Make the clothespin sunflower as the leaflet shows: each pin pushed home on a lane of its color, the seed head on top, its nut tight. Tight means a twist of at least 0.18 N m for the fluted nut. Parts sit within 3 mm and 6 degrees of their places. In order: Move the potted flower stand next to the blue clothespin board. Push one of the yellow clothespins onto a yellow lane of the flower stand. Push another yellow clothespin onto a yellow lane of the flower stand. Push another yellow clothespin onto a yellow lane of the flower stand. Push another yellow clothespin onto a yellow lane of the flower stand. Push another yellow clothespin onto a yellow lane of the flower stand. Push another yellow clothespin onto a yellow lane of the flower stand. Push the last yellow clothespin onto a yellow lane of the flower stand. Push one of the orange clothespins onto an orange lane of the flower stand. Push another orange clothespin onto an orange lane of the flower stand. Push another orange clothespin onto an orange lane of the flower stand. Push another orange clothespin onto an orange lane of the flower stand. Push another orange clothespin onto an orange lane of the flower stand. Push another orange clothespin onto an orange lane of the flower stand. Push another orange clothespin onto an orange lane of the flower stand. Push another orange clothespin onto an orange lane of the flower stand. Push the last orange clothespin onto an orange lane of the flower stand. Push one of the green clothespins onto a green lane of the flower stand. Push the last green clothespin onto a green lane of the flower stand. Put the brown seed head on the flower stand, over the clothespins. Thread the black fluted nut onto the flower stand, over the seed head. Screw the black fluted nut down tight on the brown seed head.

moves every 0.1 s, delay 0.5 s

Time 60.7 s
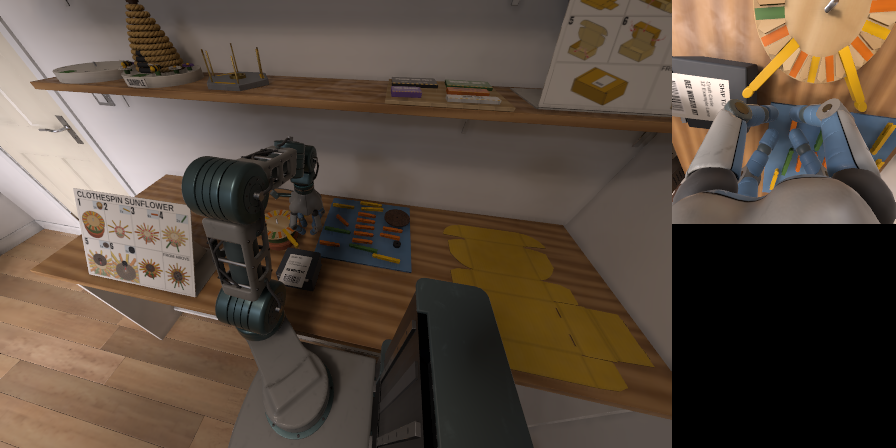C544 R478637389500600500577501564028t500477658i524500657m500524657r477500657e458551323 E422544

R563512488500507499500
R558512489501505499500
R549512491
R532514494
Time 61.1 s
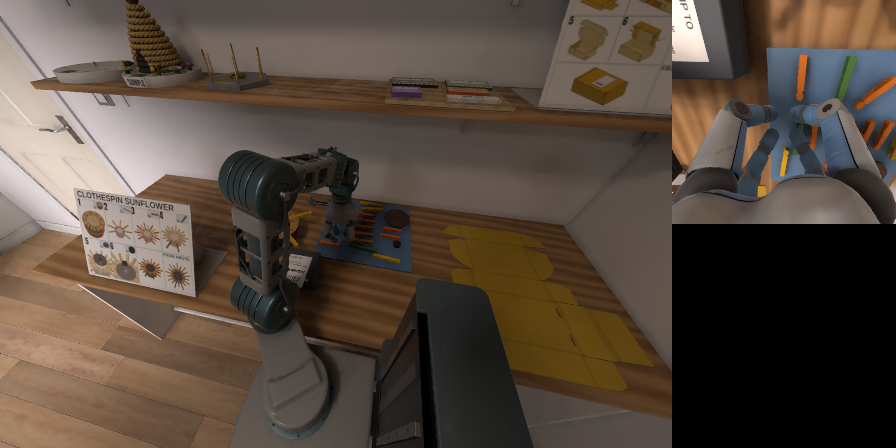C544 R506643384499600499584501555028t500477658i524500657m500524657r477500657e470551328 E422544

R516515498
R505510499
hold
hold
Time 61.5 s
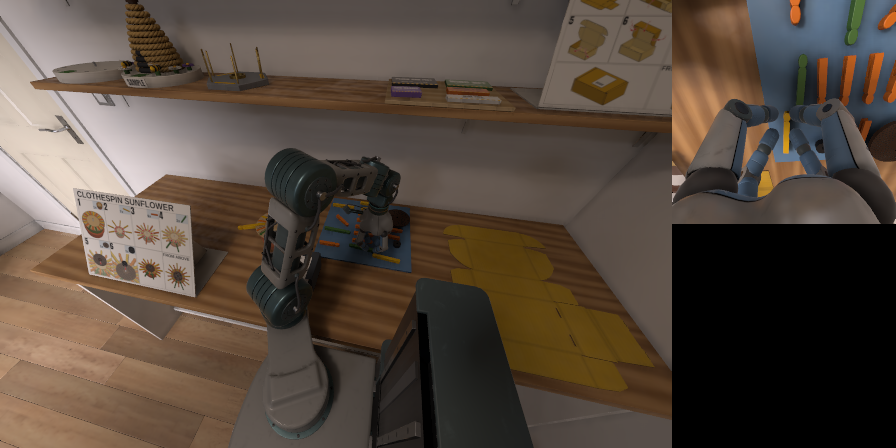C544 R533649379500600500589501546028t500477658i524500657m500524657r477500657e486554333 E422544

hold
hold
R499507500499501500500t500506500i495500500m500495500r505500500
R498513500
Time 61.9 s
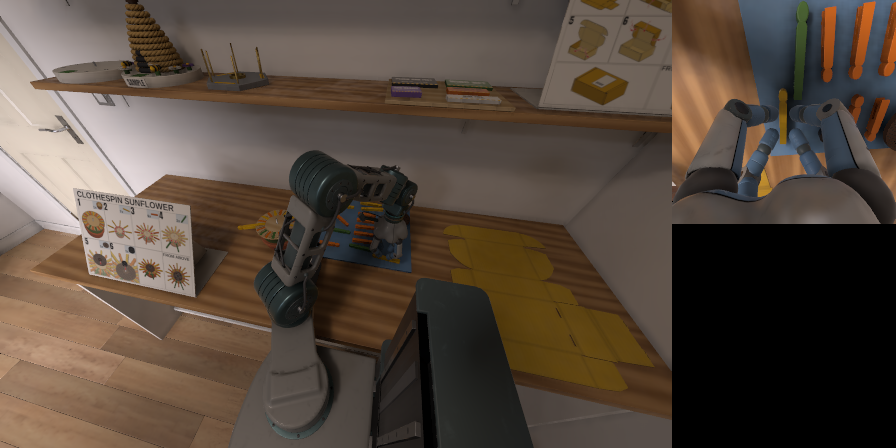C544 R542654377500600500589500546028t500477658i524500657m500524657r477500657e493556336 E422544

R499511501t500506500m500495500r505500500
R500505500t500506500i495500500m500495500r505500500
Rt500506500i495500500m500495500r505500500
Rt500506500i495500500m500495500r505500500
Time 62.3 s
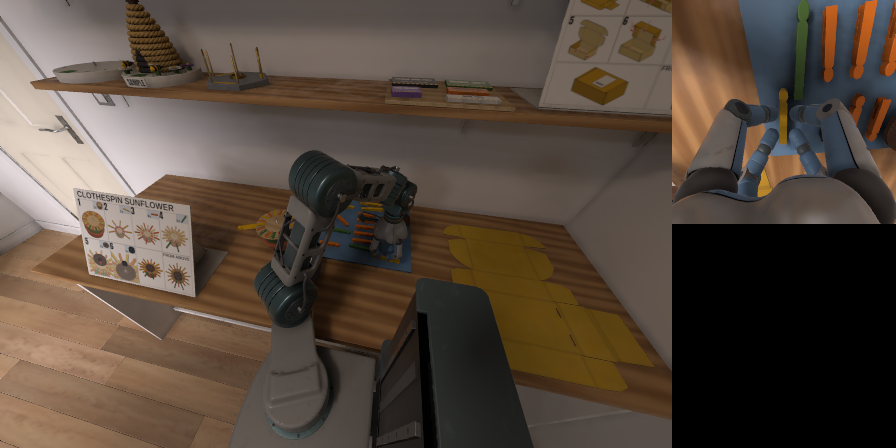C544 R542654377500600500589500546028t500477658i524500657m500524657r477500657e493556336 E422544

Rt500506500i495500500m500495500r505500500
Rt500506500i495500500m500495500r505500500
Rt500501499i500500499m500499500r505500500
Ri500500499m500500499r506500499
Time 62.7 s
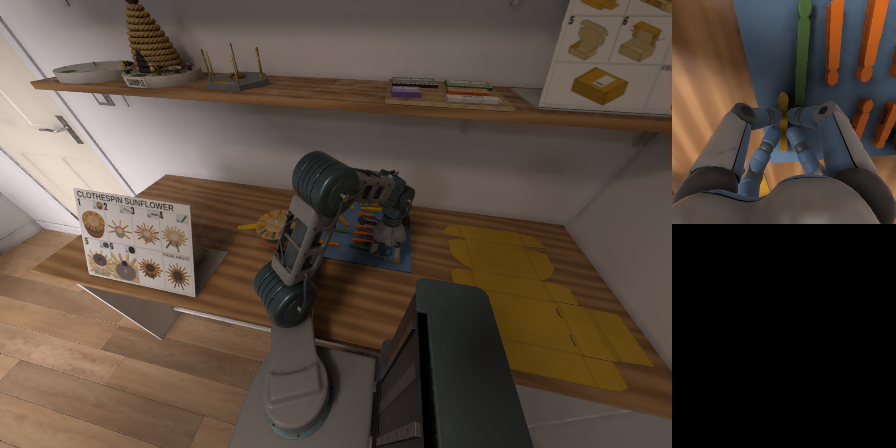C544 R542658377500600499589500545016t500484658i519500657m500518657r482500658e494557337 E422544

Rt500507497i494500497m500494497r505500497
Rt500512495i486500494m500487493r511500493
Rt500516493i480500490m500480490r518500489
Rt500517491i478500488m500478488r520500488
